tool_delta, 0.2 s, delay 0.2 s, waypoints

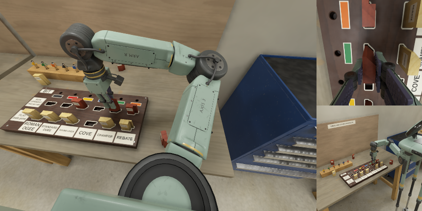R -200 381 319, 0 100 1, -12 1 -99, 18. Base. Head 9 52. Camera 470, 0 78 62, 100 0 0

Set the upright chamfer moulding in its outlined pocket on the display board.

R501500510500500500482 B500500500
